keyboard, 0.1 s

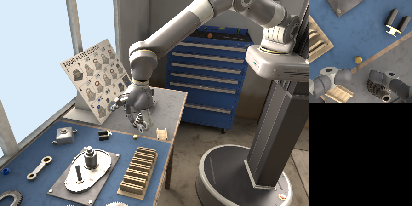R -55 504 683, -10 100 3, -63 -8 77, 28, tips 0 -27 158, 30 124 157, 0 25 160, -30 122 160. Camera 570, 2 51 86, 100 -4 0

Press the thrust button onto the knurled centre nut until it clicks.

> x1
